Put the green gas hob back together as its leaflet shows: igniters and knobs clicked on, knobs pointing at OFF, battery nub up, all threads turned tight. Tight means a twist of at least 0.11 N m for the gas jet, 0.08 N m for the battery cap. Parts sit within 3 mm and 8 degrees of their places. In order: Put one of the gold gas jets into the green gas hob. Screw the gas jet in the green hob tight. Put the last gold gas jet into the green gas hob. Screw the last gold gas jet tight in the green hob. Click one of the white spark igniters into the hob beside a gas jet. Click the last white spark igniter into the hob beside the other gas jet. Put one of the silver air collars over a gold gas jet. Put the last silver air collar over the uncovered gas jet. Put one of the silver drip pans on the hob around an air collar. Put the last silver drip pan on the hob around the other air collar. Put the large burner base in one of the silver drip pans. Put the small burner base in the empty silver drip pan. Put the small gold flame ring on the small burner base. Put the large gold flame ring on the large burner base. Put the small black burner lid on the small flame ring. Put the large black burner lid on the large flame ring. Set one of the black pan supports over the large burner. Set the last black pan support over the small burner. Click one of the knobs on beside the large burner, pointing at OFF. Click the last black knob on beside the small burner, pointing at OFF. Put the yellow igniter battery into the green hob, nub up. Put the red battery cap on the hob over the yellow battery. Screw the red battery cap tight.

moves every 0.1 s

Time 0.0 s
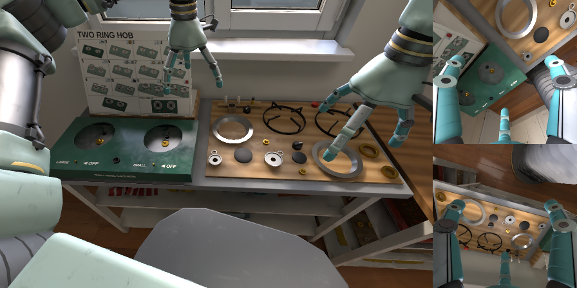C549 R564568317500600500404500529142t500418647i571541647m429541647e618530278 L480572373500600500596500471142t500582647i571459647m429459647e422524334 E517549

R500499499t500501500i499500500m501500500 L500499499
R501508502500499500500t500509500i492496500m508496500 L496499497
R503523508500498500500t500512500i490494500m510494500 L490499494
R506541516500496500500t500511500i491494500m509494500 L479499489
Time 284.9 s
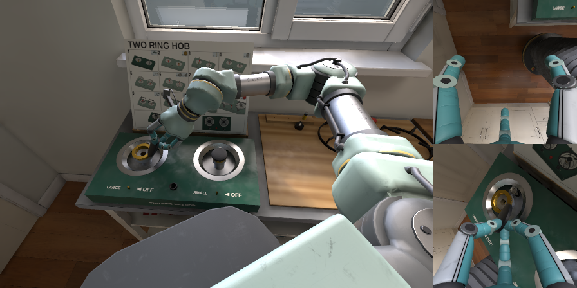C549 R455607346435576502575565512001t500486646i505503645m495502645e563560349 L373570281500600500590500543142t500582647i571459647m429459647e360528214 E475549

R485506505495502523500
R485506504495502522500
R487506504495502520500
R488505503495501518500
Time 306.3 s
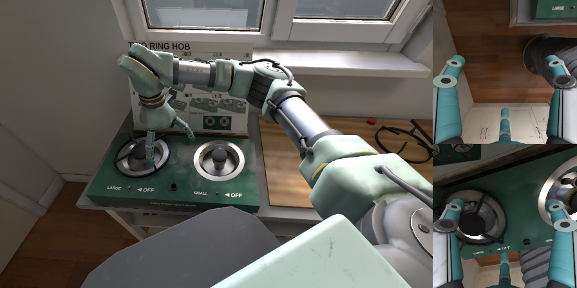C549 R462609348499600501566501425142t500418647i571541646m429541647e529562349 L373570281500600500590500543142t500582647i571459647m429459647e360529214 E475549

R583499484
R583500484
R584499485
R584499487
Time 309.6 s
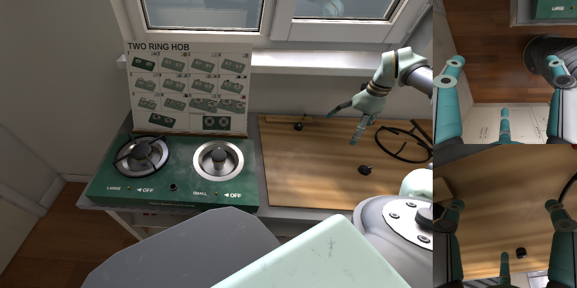C549 R624623381500600500567500426142t500418647i571541646m429541647e621557310 L372570282500600500590500543142t500582647i571459647m429459647e359529214 E475549

B497494500
B490483500
B483470500
B477460500
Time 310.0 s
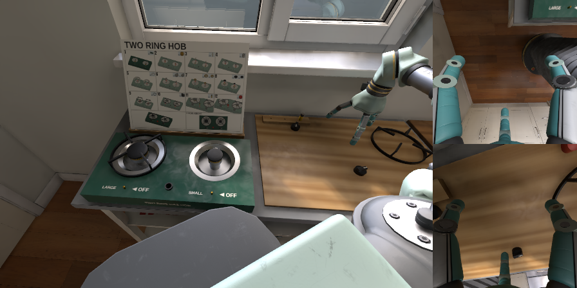C549 R625622381501600500567500426142t500418647i571541646m429541647e624557310 L373572281501600500590499543142t500582647i571459647m429459647e362529214 E475549

B472451500
B469446500
B469445500
B471449500
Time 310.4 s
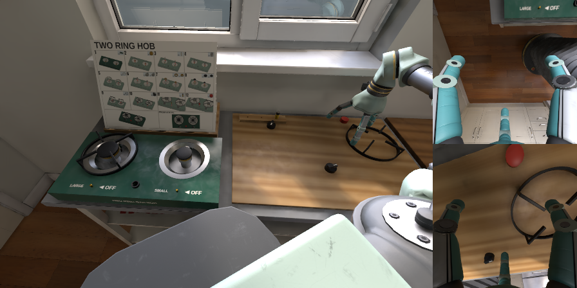C549 R624623381500600500567500426142t500418647i571541646m429541647e620557310 L372570281500600500590500543142t500582647i571459647m429459647e358529214 E475549

B474455500
B479464500
B486475500
B493488500
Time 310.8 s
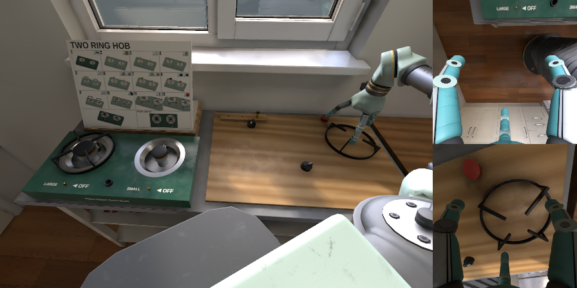C549 R622623381500600500567500426142t500418647i571541646m429541647e619557311 L371570282500600500590500543142t500582647i571459647m429459647e357529214 E475549

hold
hold
hold
hold
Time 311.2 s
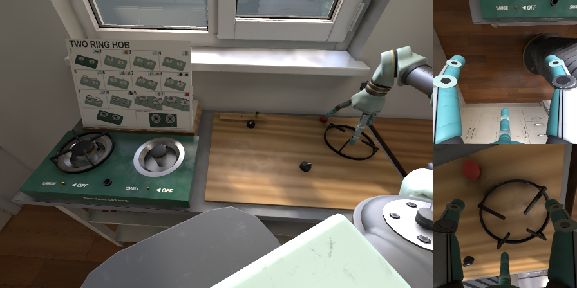C549 R624622381500600500567500426142t500418647i571541646m429541647e622557310 L372571282501600500590500543142t500582647i571459647m429459647e360529214 E475549

hold
hold
hold
L498500499
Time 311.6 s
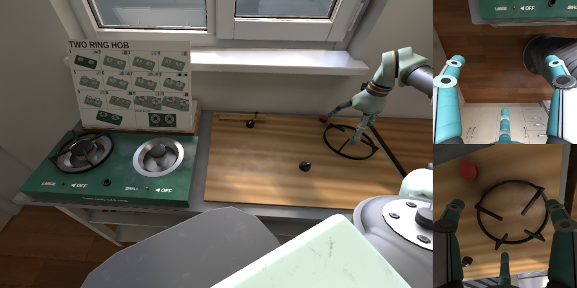C549 R624623381500600500567500426142t500418647i571541646m429541647e620557311 L372570282500600500590500543142t500582647i571459647m429459647e359529214 E475549

hold
hold
hold
hold
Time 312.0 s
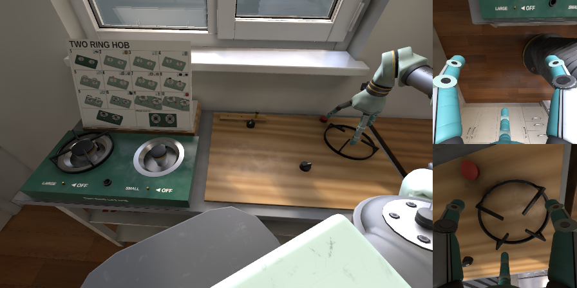C549 R624623381500600500567500426142t500418647i571541646m429541647e621557311 L372571282500600500590500543142t500582647i571459647m429459647e359529214 E475549

hold
hold
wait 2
R500505498
R500512498
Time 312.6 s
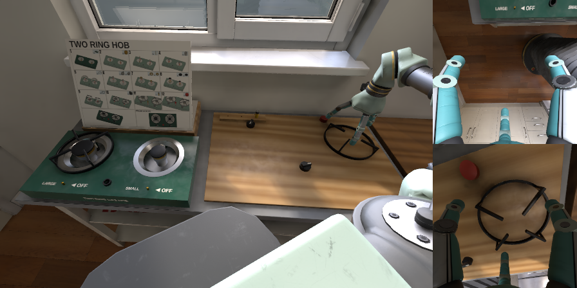C549 R624624381500600500567500426142t500418647i571541646m429541647e621557311 L372570282500600500590500543142t500582647i571459647m429459647e359529214 E475549

R500519498
R500520499
R500514499
hold
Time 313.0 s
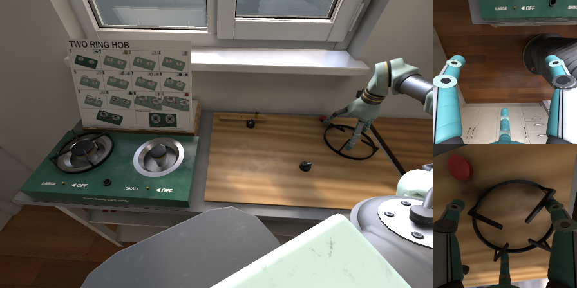C549 R624631381500600500567500426142t500418647i571541646m429541647e620559311 L372570282500600500590500543142t500582647i571459647m429459647e359529214 E475549

hold
R499498498
hold
Rt500505500i495498500m504498500
Rt500512500i489494500m511494500
Rt500512500i489494500m510494500
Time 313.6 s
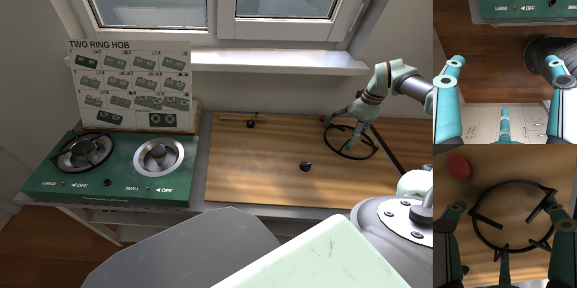C549 R624631381500600500567500426136t500424647i565538647m434538647e620559311 L372570282500600500590500543142t500582647i571459647m429459647e359529214 E475549

Rt500510500i490494500m510495500
Rt500501500i490494500m510495500
Rt500496500i494496500m500499500
Rt500501501i496496501m503497501
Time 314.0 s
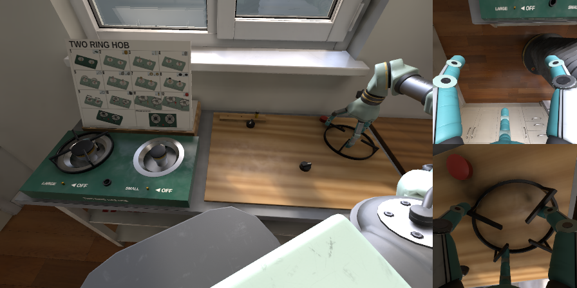C549 R624631381500600500567500425119t500427646i555533646m444534647e620559311 L372570282500600500590500543142t500582647i571459647m429459647e359529214 E475549

Rt500508502i491493502m509494502
Rt500512503i487491502m514491502
hold
Rt500516501i487489499m513490499
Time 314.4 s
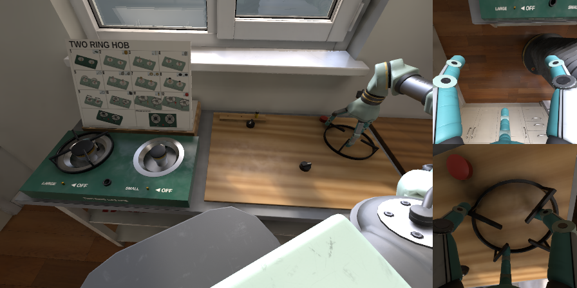C549 R624631381500600500567500425110t500428647i548532648m451532648e620559311 L372570282500600500590500543142t500582647i571459647m429459647e359529214 E475549

hold
hold
hold
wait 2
R499497498
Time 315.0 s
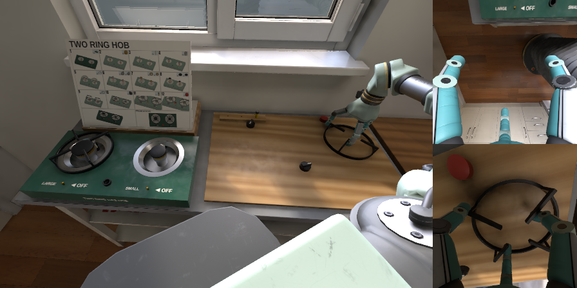C549 R624631381500600500567500426105t500428646i544532647m456532647e620559311 L372570282500600500590500543142t500582647i571459647m429459647e359529214 E475549

R498497498
hold
hold
hold
R499479498
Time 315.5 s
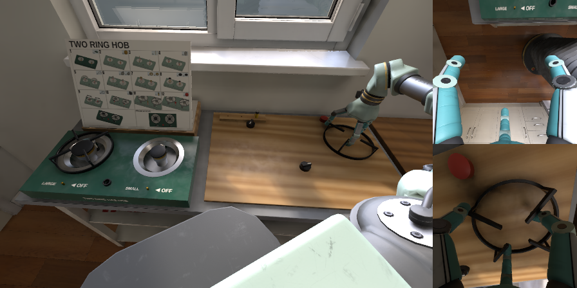C549 R623631381500600500567500426105t500428646i544532647m456532647e620559311 L372570282500600500590500543142t500582647i571459647m429459647e359529214 E475549

R497460496
R486442488
R472438477
R457448465
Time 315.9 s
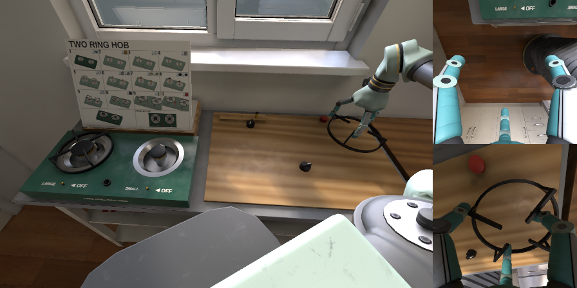C549 R619615377500600501567501426105t500428646i544532647m456532647e623554306 L372570281500600500590500543142t500582647i571459647m429459647e359529214 E475549

R446463456
R436481454
R430491458
R424497469
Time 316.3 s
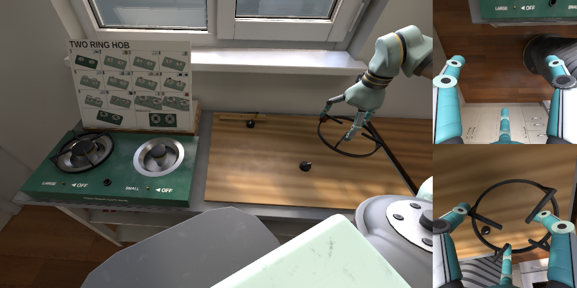C549 R598606363501600501567501426105t500428646i544532647m456532647e628550298 L372570282500600500590500543142t500582647i571459647m429459647e359529215 E475549

R420498480
R417499489
R417499494
R417498497e460520556
